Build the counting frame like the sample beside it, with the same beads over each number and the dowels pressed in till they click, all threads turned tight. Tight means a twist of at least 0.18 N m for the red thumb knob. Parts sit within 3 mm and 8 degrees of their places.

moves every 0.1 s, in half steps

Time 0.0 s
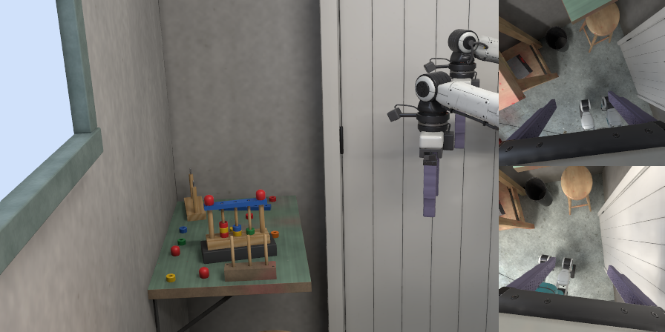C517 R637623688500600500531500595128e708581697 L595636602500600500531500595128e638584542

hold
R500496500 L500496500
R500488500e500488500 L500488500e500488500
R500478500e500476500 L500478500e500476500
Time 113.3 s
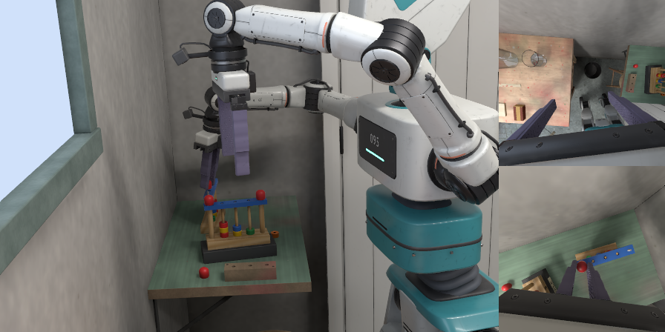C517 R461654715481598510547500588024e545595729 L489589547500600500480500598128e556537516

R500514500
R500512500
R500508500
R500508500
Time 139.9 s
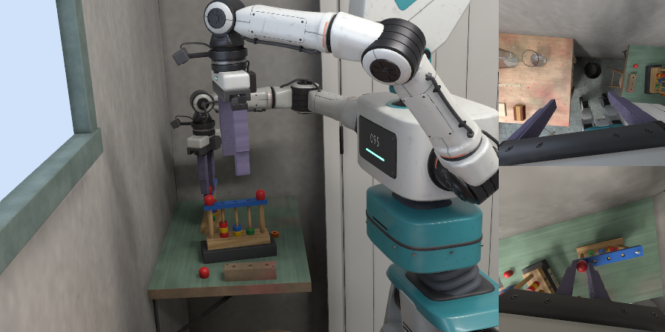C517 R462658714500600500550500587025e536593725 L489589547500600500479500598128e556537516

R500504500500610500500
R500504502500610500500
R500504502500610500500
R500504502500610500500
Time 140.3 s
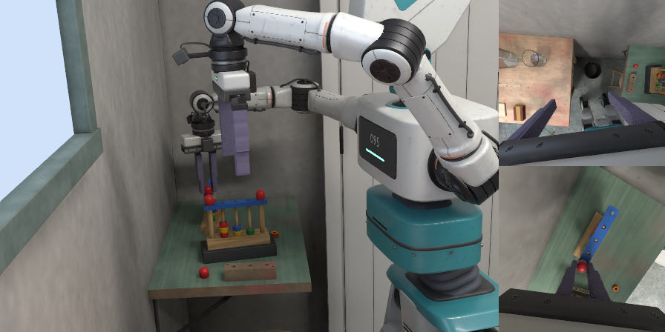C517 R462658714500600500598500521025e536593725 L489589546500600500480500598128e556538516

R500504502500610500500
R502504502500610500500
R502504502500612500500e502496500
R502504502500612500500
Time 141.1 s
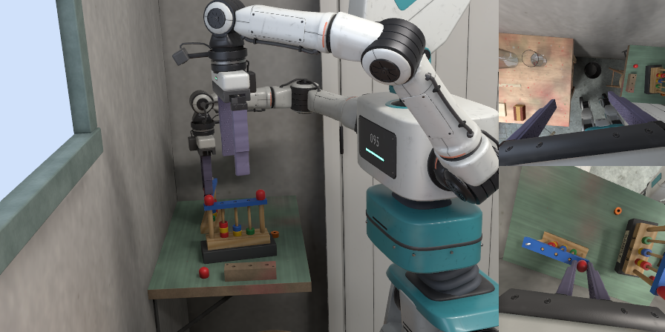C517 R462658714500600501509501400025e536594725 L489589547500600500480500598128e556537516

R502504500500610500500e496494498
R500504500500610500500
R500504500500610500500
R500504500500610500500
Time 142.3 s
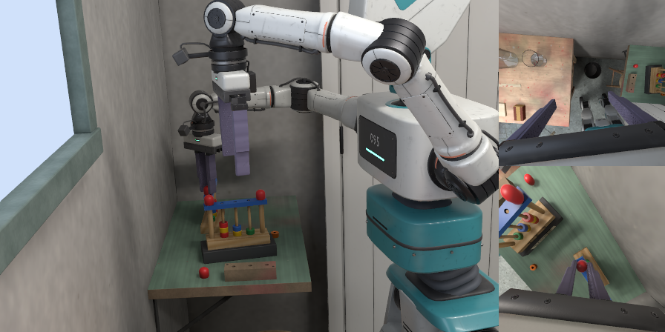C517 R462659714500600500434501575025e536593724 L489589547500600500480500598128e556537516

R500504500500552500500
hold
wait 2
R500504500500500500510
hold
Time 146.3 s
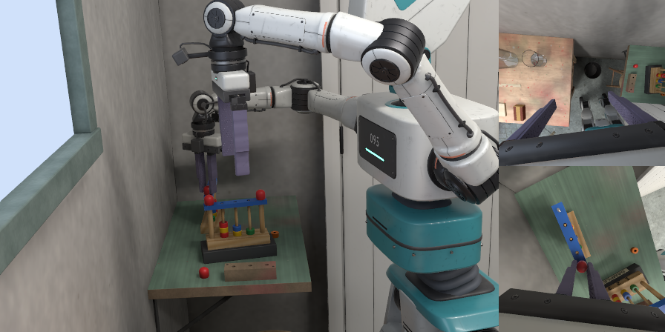C517 R462659714500600501584501445025e536593725 L489589547500600500480500598128e556537516

R500504500500542500500
R500508500500568500500
R500510500500586500500
R500514500500598500500
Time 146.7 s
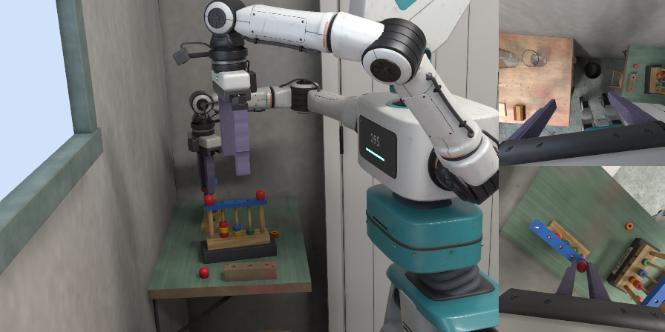C517 R462659714500600501542500409025e536593724 L489589546500600500480500598128e556537516

R500516500500600500500
R500518500500600500500e504500500
R500518502500602500500e502496500
R500518502500602500500
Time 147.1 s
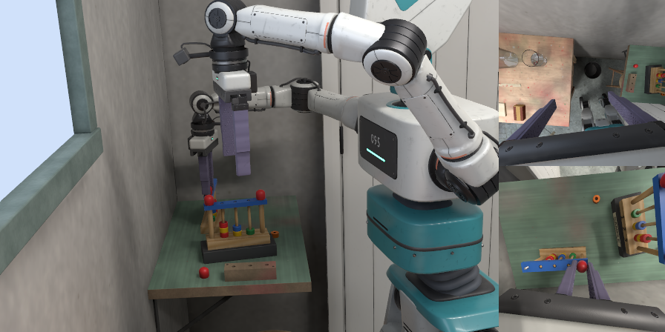C517 R462659714500600501467501406025e536593724 L489589546500600500479500598128e556538516

R500518502500600500500
R500518502500596500500
R500518502498588500500
R500518502498578500500
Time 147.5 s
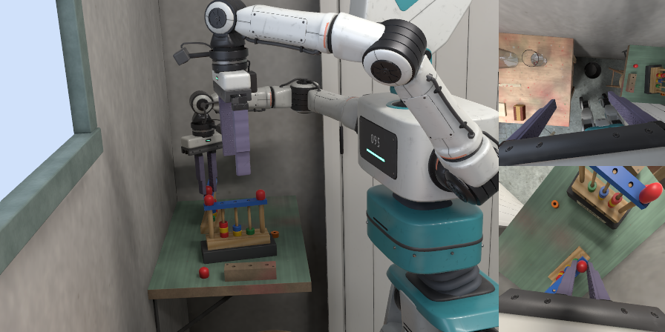C517 R462659714500600500414500449025e536593724 L489589546500600500480500598128e556538516

R500518502500566498500
R502518502500556498500
R502518502500550500500
R502518502500542500500
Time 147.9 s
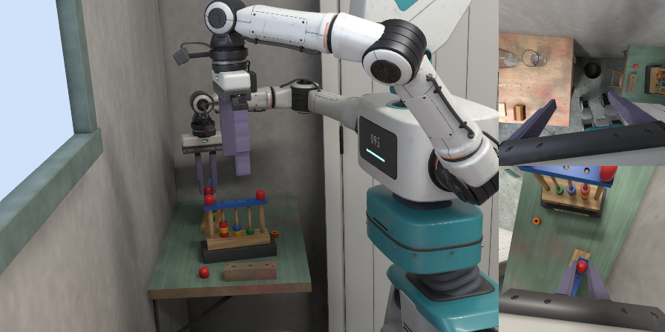C517 R462659714499600500401500487025e536594724 L489589546500600500480500598128e556538516

R502518502500536498500
R500516502498530498500
R502516502498522498500e502496500
R502516502500514498500
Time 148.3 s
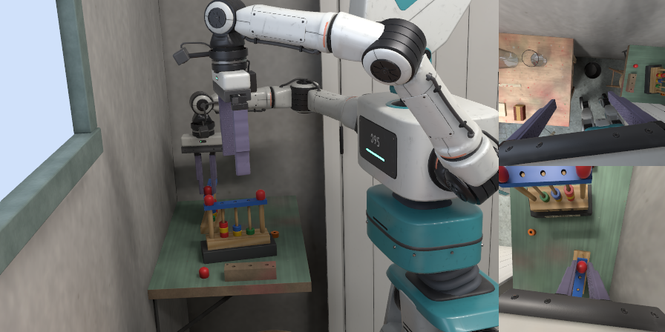C517 R462659714500600500400500506024e536593724 L489589546500600500480500598128e556537516

hold
hold
R502514502
hold
R502514502500508500500
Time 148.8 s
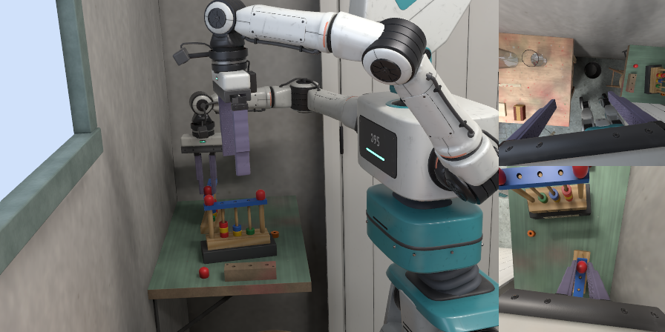C517 R462659714500600500400500508024e536593724 L489589546500600500480500598128e556537516

R502514502500526500500
R502514502500534498500
R502514502500532498500
R500514502500524498500
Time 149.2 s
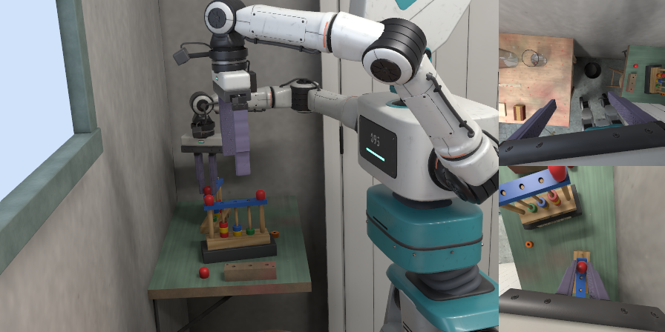C517 R462659714500600500404500529024e536593724 L489589546500600500480500598128e556537516

hold
hold
R500508504
R500502504500500500500
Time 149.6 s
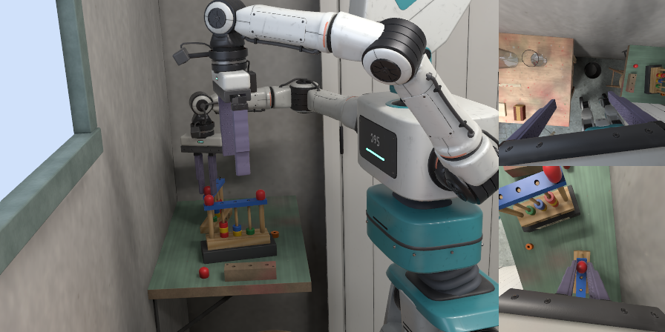C517 R462659714500600500405500532024e536593724 L489589546500600500480500598128e556537516

hold
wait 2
R502502502500500500518
hold
hold
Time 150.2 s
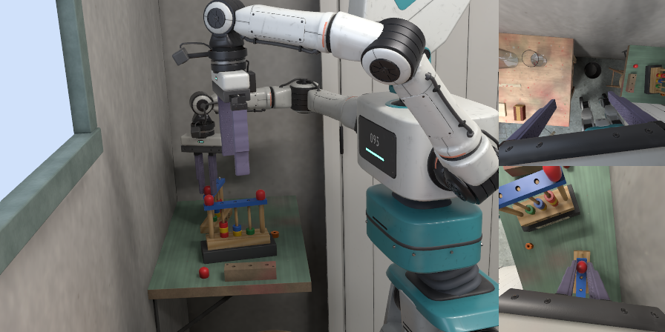C517 R462659714500600500405500532024e536593724 L489589547500600500480500598128e556537516

hold
hold
hold
R498486498500496500500
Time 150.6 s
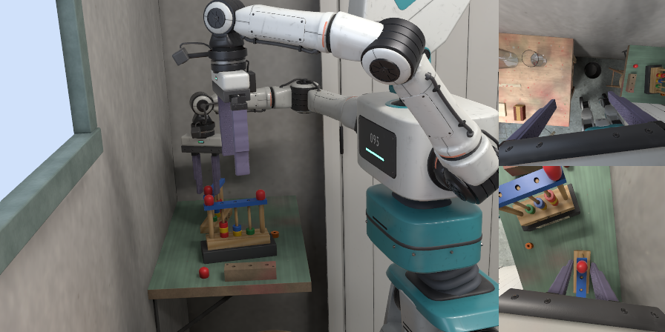C517 R462659715500600500405500531042e536593725 L489589547500600500480500598128e556537516

R498464498500488500500
R500446484500470500500
R500436460500444500500
R498444439500424500500
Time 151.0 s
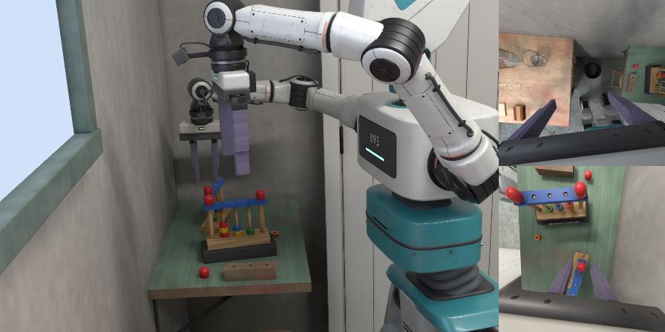C517 R462647708500600500400500500042e535591724 L489589547500600500480500598128e556537516

R499462428500414500500e481478486
R500478424500410500500e478480484
R500488426500410500500
R499494428500410500500
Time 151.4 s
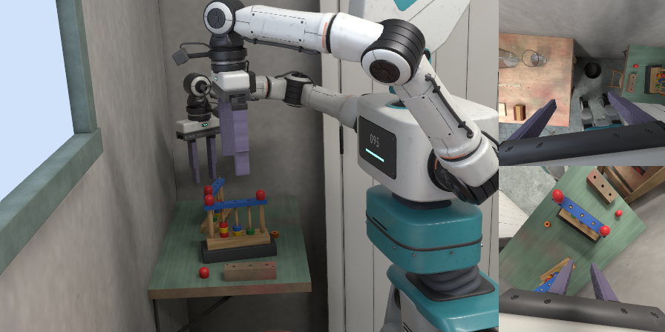C517 R461643692500600500423500436042e531588720 L489589547500600500480500598128e555538516

R499498430500410500500
R499498434500410498500
R499496434500408498500
R499496434498408500500
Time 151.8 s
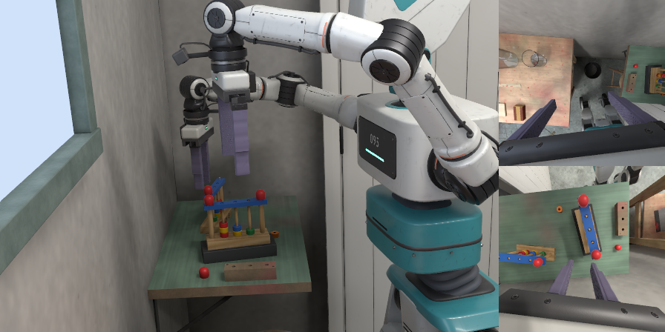C517 R461642677500600501483501401042e525586716 L489589547500600500480500598128e556538516

R499498434498410500500e480490480
R499498434498410500500
R499496434500408500500
R499496432500408500500
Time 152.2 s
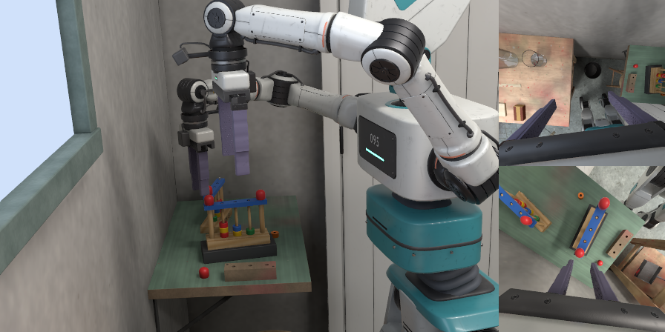C517 R461641662500600501551501414042e519585710 L489589547500600500480500598128e556537516

R499498430498410500500
R500502424498410500500
R500512420500410500500e467494454
R498532423500412500500
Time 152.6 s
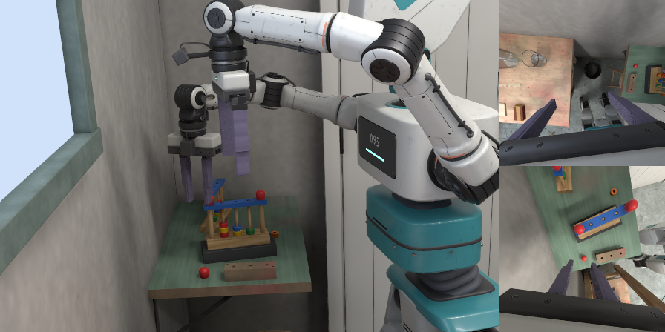C517 R461642647500600501591500459042e512584701 L489589547500600500480500598128e556537516

R498564438498416500500
R500592460498438500500
R500606484500472500500
R500604498
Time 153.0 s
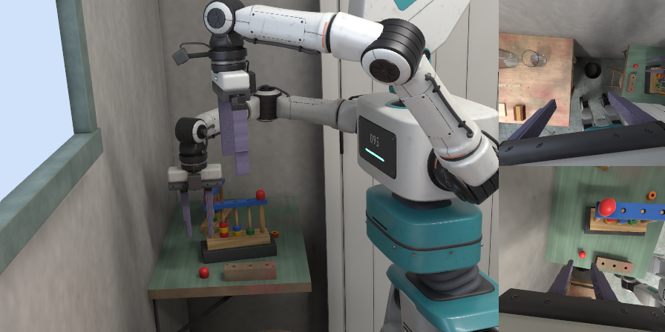C517 R461664637501600501600499504042e507591696 L489589547500600500480500598128e556537516

R500594500
R500576500
R500556502
R500534502
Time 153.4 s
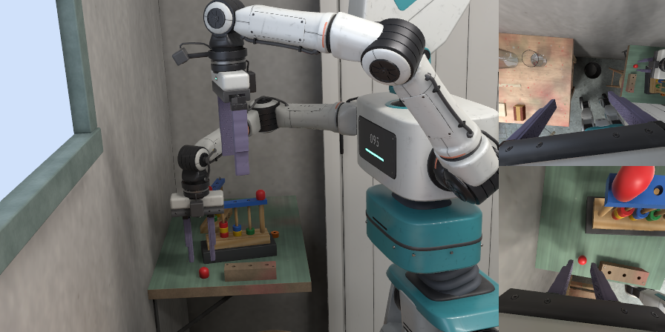C517 R461678637500600501600500503042e506599695 L489589547500600500480500598128e556537516

R500514500
hold
hold
R500512502e500500500
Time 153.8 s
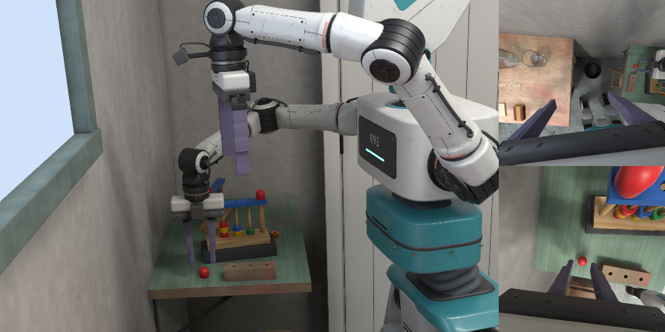C517 R461680637500600500600500503042e506599695 L489589547500600500480500598128e556537516

R499524506e500502500
R502532504
R502534502
R500530500
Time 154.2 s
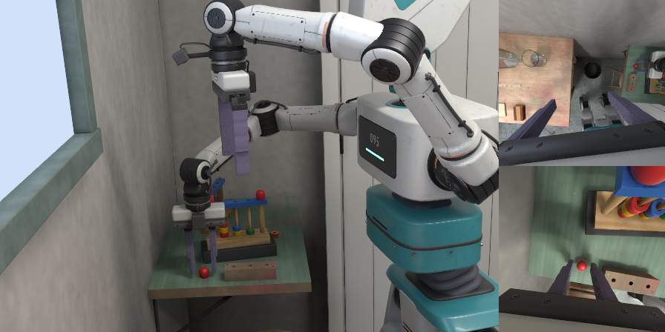C517 R461687638500600501600500503042e506601695 L489589547500600500480500598128e556537516

R498522500
R500512500
hold
hold
hold
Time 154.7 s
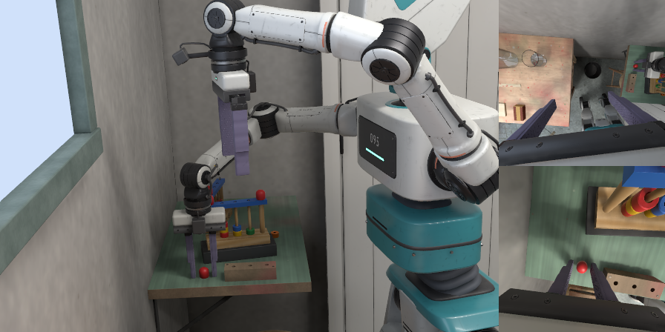C517 R461689638500600500600500503042e506603694 L489589547500600500480500598128e556537516

R500498500500500500460
R500498500500500500460
R500500500500500500460
hold
R500500500500500500464
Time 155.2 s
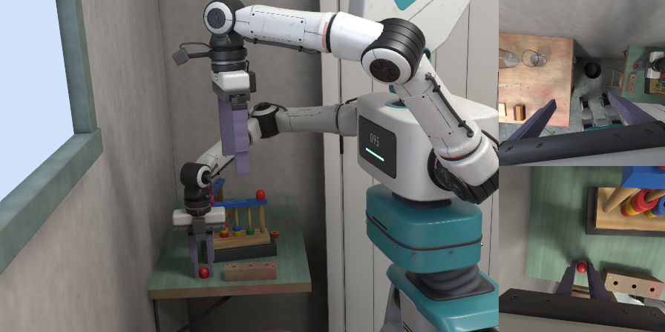C517 R461689638500600500600500503024e506602694 L489589547500600500480500598128e556537516

hold
R500490500
R500472500
R498448500
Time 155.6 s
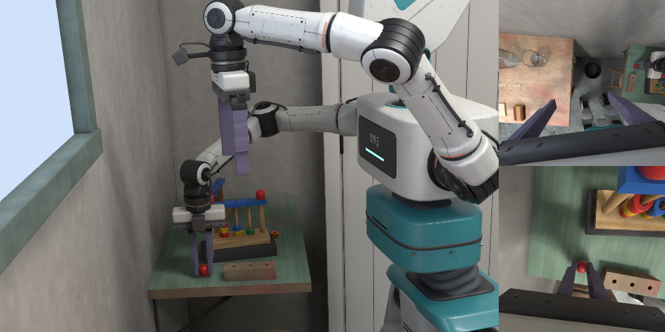C517 R461686638500600500600500503024e506601695 L489589547500600500480500598128e556537516

R500426500
R500408500
R500394500
R500386502
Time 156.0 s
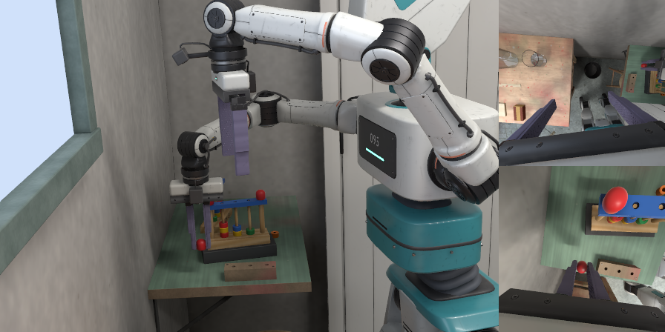C517 R461670638500600500600500503024e508594697 L489589547500600500480500598128e556537516

R502386504500496500500e506448501
R501398524500492500500
R504418559500486498500
R507446589500480498500
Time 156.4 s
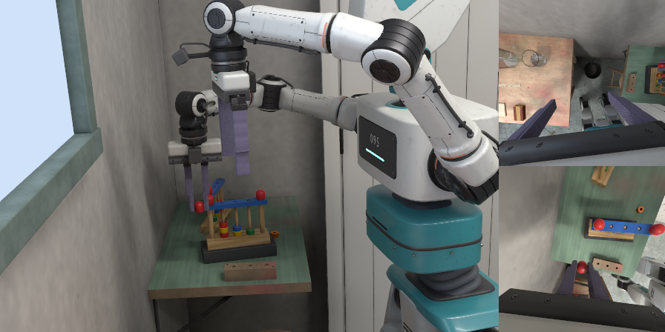C517 R461644644500600500600500510024e511585700 L489589546500600500480500598128e555537516

R507478607500476500500
R508498613502472500500
R508504613502470498500
R508506615502468498500
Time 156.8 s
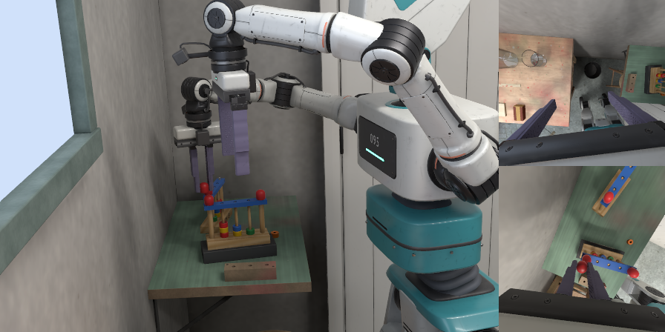C517 R463641669500600500595500530024e522587714 L489589547500600500480500598128e556537516

R508506615502468500500
R508506615502466500500
R508508615500464500500
R506508615500466500500
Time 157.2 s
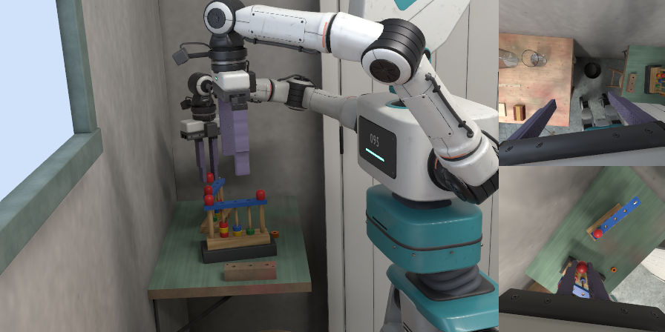C517 R465643695500600499584500554024e533591723 L489589547500600500480500598128e556537516

R508506615502466500500
R508504615504466500500
R508506613502468500500
R506508613502470500500
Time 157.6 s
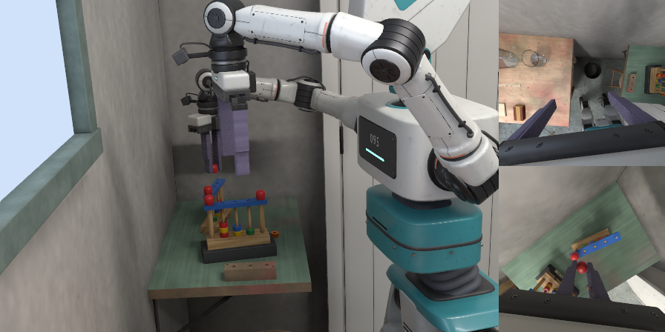C517 R467644721500600500568500573024e540593727 L489589547500600500480500598128e556537516

R506510615502472500500
R507518605502476500500e504498500
R505532587502480500500e502498498
R502540561502486502500
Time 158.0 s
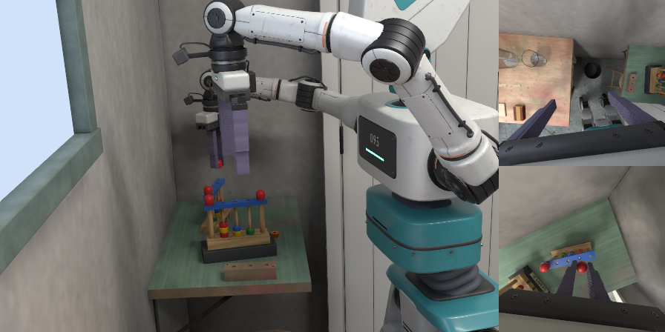C517 R469649744500600499554501584024e541593727 L489589547500600500480500598128e556537516

R499542532502490500500
R499532512502494500500
hold
R500502500
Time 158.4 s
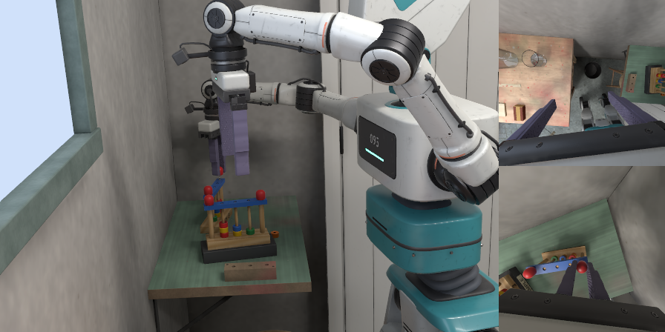C517 R469655748500600500550500587024e541594727 L489589547500600500480500598128e556538516

hold
hold
R500504502
R502510504
